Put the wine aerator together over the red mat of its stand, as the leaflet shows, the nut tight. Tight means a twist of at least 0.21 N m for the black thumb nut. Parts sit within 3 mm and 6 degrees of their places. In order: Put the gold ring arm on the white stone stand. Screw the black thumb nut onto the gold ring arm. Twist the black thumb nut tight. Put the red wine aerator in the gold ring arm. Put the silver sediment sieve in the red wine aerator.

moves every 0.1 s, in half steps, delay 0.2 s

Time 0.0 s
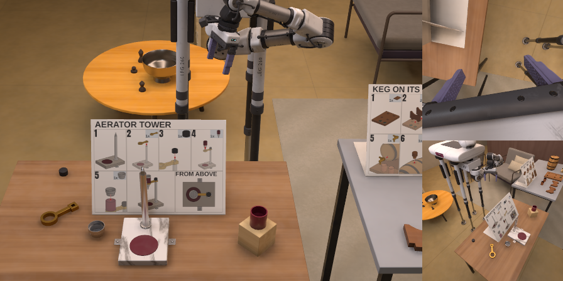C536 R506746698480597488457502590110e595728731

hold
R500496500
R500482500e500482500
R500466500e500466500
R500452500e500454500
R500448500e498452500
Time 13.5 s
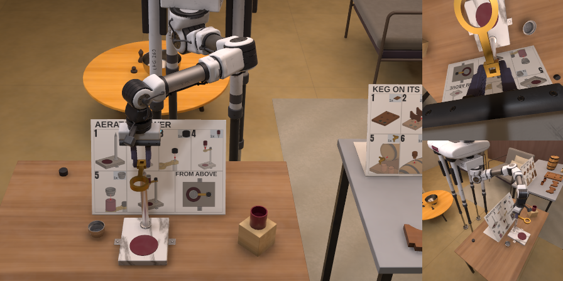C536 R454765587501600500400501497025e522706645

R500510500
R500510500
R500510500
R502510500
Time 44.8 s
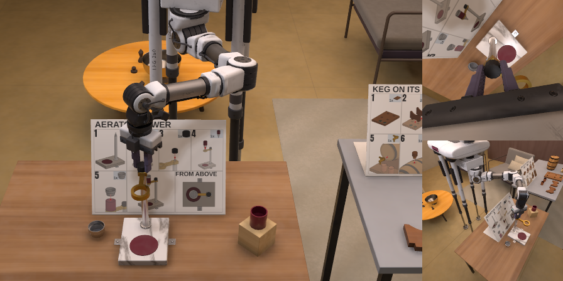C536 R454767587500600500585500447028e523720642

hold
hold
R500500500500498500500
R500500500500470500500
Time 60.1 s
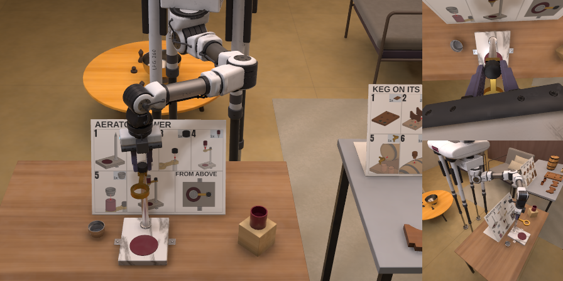C536 R454768587500600500598500522028e523719643

hold
hold
hold
hold
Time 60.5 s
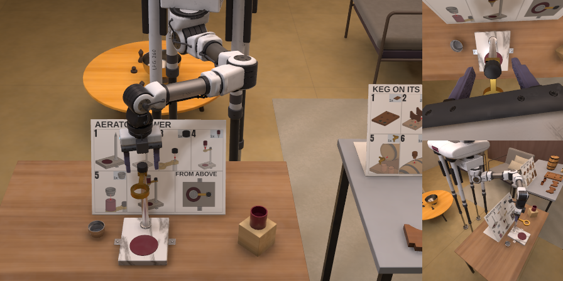C536 R454768587500600500598500522068e523719643

hold
R502486500500502500500
R504470501
R523456498502488500500
R547454497506470501500
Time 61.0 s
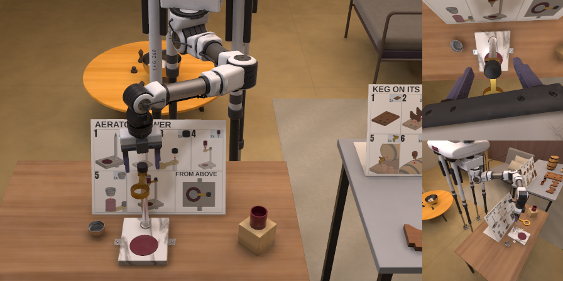C536 R454767587500600500598500522074e523718643

R568458494507450503500
R576468494509434504500
R574478494509426506500
R572486493509424508500
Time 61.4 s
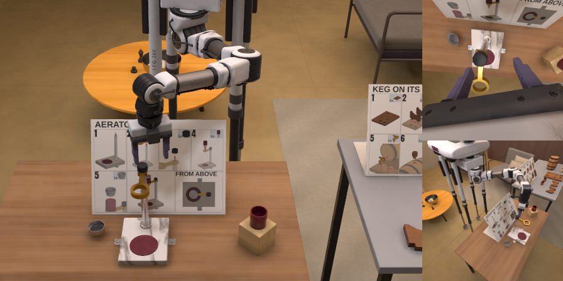C536 R462758586499600503591500540074e527714646

R570494495507424507500
R569500493506424509500
R565508492504426509500
R563512491504426511500
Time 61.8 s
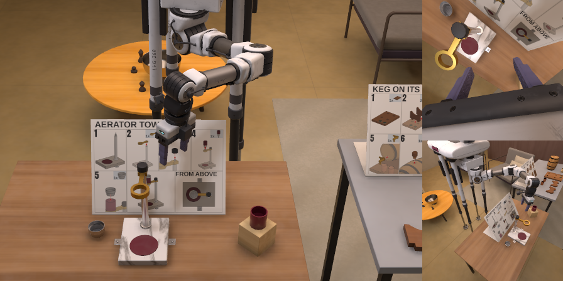C536 R478755585491599506557500582074e536713652

R561518491502426511500
R559520491500424510500
R557524490498424510500
R557526488496424511500
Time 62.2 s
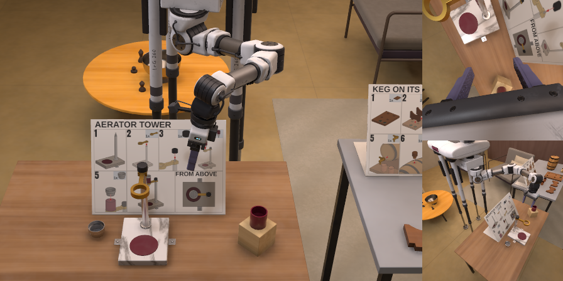C536 R491757583481598501506500600074e545716660

R559530489496426511500
R559532489494426509500
R557534488493424507500
R557534488493424507500
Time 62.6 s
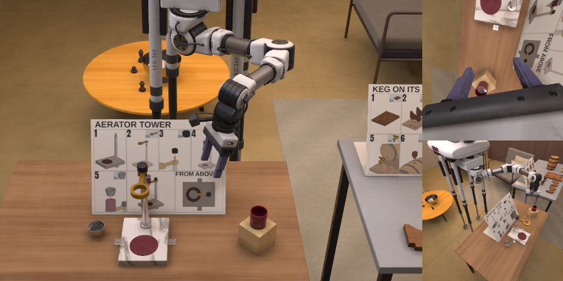C536 R503763581477596487452500588074e554719669

R559538489491426506500
R561542489491426506500
R561546491489424504500
R563548491489424502500
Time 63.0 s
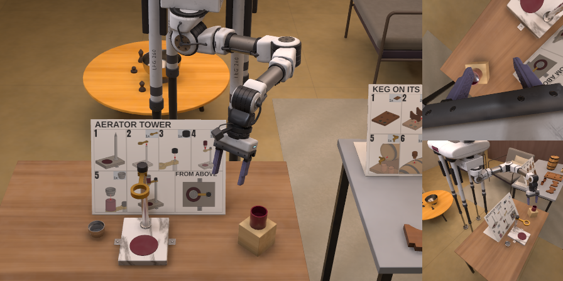C536 R515770579484594471413501550074e560720678

R563550491490428500500e509514516
R562552493490432500500
R554548496492442499500
R543538496494454499500
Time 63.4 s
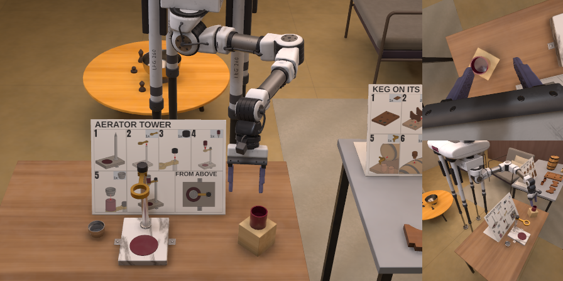C536 R528780577501591459400501498074e563722683

R525524499496472499500
R510510500
hold
hold
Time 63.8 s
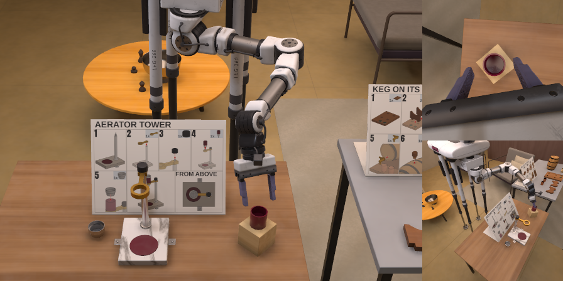C536 R537788576516589458406500465074e563725683

R502520490
R503542482
R501554484
R500552490
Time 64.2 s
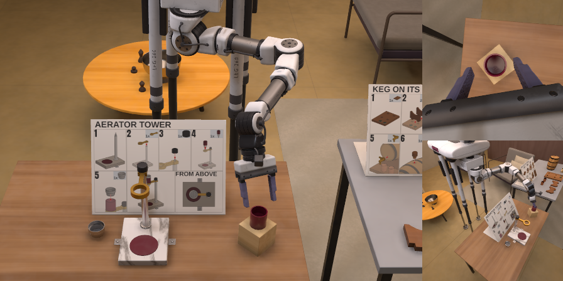C536 R538790576516589458406500465074e563726682

R501544496
R500536498
R500530500
R500522500
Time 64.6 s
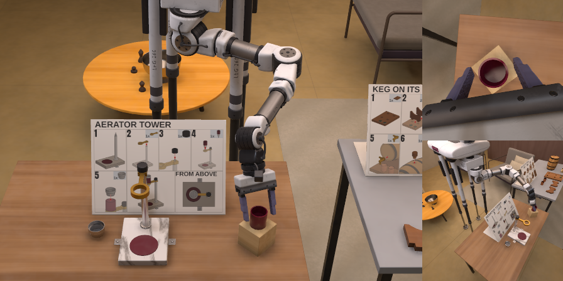C536 R538800573516589458406500465074e562732680

R500512500
hold
hold
hold
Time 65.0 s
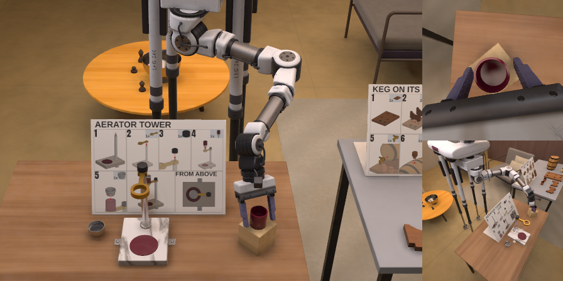C536 R538805573516589458406500465074e561734679

R500500500500500502460
R500500500500500502460
R500500500500498500460
hold
R500500500500500500460
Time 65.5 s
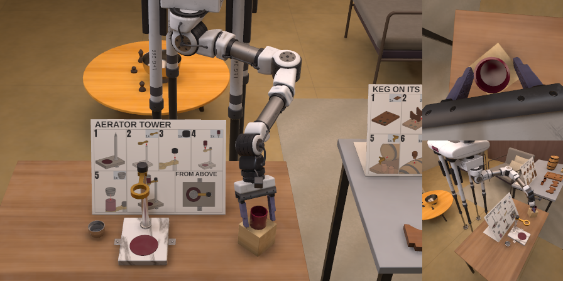C536 R538805573515589458406499465074e562735680

R500500500500502500460
R500500500500500500490
R500500500500500500490
R500490500500500500490
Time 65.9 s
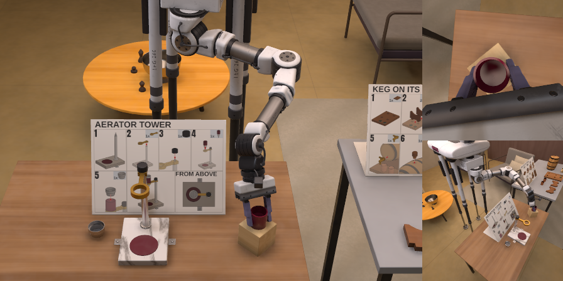C536 R538805573516589458406500465050e561735680

R500470500
R500444500
R500420500
R488406500
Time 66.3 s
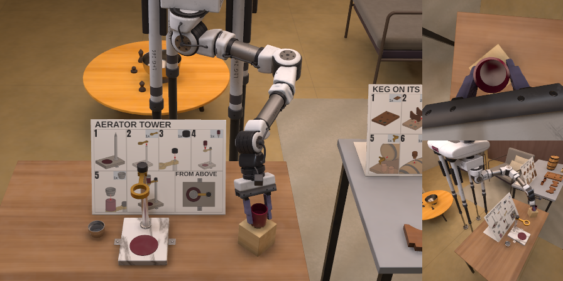C536 R538801573516589458407500464049e562733680

R464400495500502500500
R442402493500506500500
R432406491500508500500
R428410493500508500500
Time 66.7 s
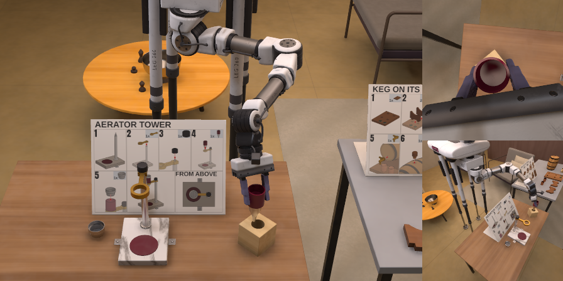C536 R533782572515589458406500465049e561724680

R424412492500508500500
R420414491500510500500
R416418490500510500500
R412422490500510500500
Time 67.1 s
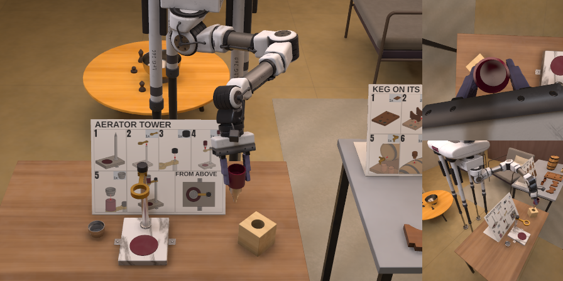C536 R518763571513589457404500471049e557714674

R408426489500510500500
R404434490500510500500
R400442489500510500500
R396454489500510500500
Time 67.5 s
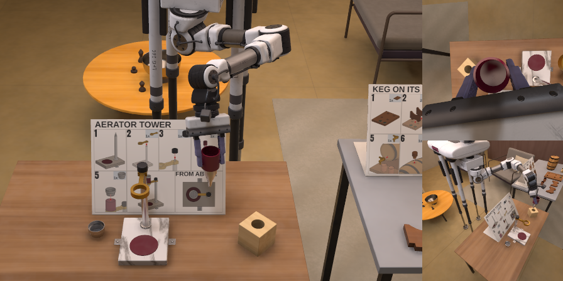C536 R499747568510589456402500478049e549705667

R390466488500510500500
R388484487500510500500
R390504488500508500500
R404518490500508500500
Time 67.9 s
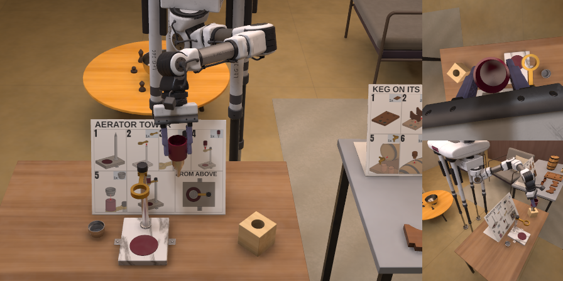C536 R477738566507589456401500485049e537699657

R424528492500506500500
R444530494500504500500
R460526497
R474518497
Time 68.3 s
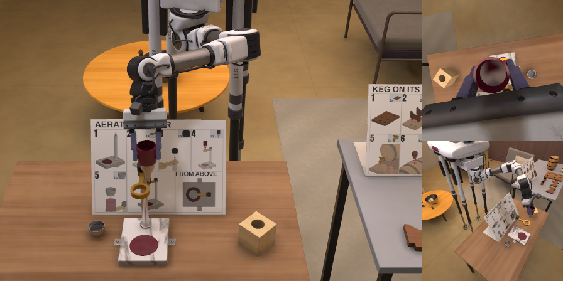C536 R459743564505590456400501490049e524700649

hold
R498502500500502500500
hold
hold
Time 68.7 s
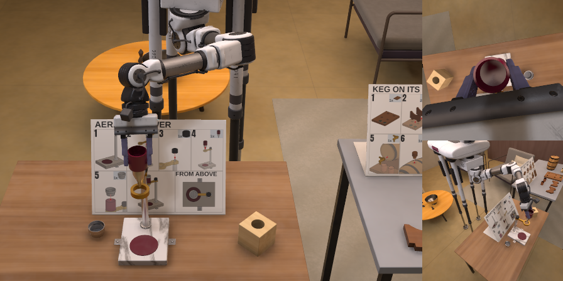C536 R454746563505590456400501491049e521701646

R500516500
R500534498498500502500
R502548498
R500552500
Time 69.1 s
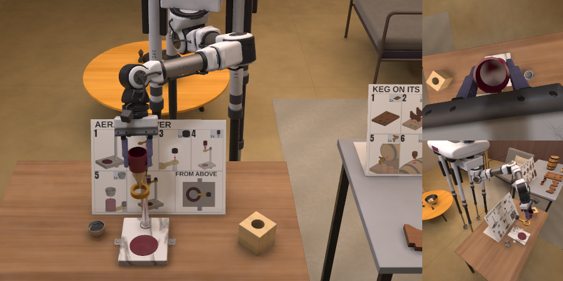C536 R454748563504590456400501491049e521702646

R500548500
R500544502
R502534500
R502528500
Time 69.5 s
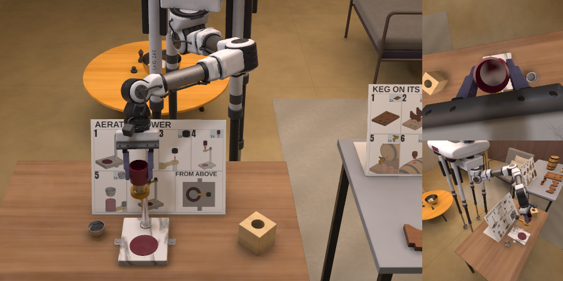C536 R454759563504589455400500492049e523707645

R502522500
R502518500
R502512500
R502510500
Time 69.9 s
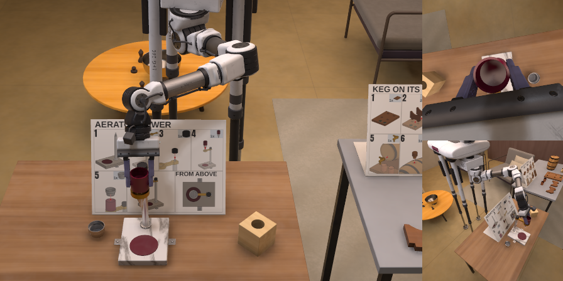C536 R454764563503589455400500492049e523710645

hold
hold
R500500500
hold
hold
hold
R500500500500500500525
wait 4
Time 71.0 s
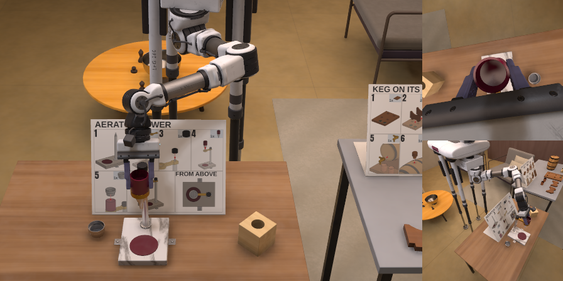C536 R454766563504589455400500492049e523710644

hold
hold
R501486504
R500468508
